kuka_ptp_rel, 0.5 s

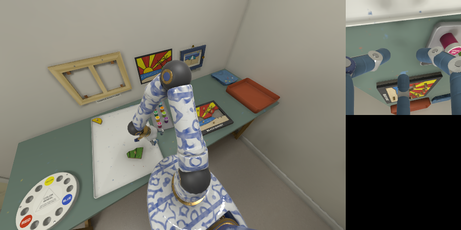R joints 19 39 46 133 -78 55 125, 402 11 94, 14 -42 -90, 78 -51 36, 40, tips 0 -28 146, 24 14 147, -24 14 147. Torso joints 581. Base. Head -29 51. Camera 7 114 800, 55 -31 -78, -48 -87 0

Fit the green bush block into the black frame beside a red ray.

PTP_REL {A1 -8.86, A2 7.11, A3 4.66, A4 -13.30, A5 15.48, A6 6.78, A7 4.49}
GRIP(39.8)
